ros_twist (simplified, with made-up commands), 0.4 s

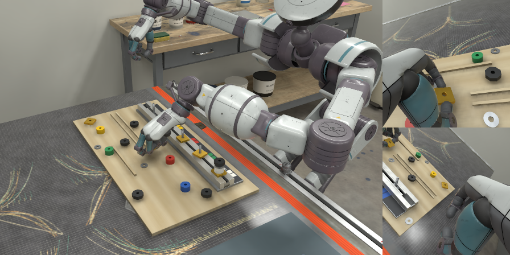R 636 -409 180, 1 -1 -100, 94 33 0, 10, tips 24 37 133, 26 79 135, 9 55 92. L 813 9 30, 11 -24 -97, -96 -28 -4, 16, tips 24 -33 133, 26 -82 135, 9 -56 79. Base. Camera 1296 1041 806, -45 -73 -52, -85 52 1

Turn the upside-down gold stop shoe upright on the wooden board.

right_twist: {linear: {x: 0.000, y: 0.000, z: 0.000}, angular: {x: 0.00, y: 0.00, z: 0.00}}
right_gripper: {position: 0.009}
right_thumb: {thumb_x: 0.000, thumb_y: 0.000, thumb_z: 0.000}
right_index: {index_x: 0.000, index_y: 0.000, index_z: 0.000}
right_middle: {middle_x: 0.000, middle_y: 0.000, middle_z: 0.000}
left_twist: {linear: {x: 0.004, y: -0.006, z: -0.009}, angular: {x: -0.69, y: -0.25, z: 0.33}}
left_gripper: {position: 0.001}
left_thumb: {thumb_x: 0.000, thumb_y: 0.000, thumb_z: 0.000}
left_index: {index_x: 0.000, index_y: 0.000, index_z: 0.000}
left_middle: {middle_x: 0.000, middle_y: 0.000, middle_z: 0.000}
cmd_vel: {linear: {x: 0.000, y: 0.000}, angular: {z: 0.000}}
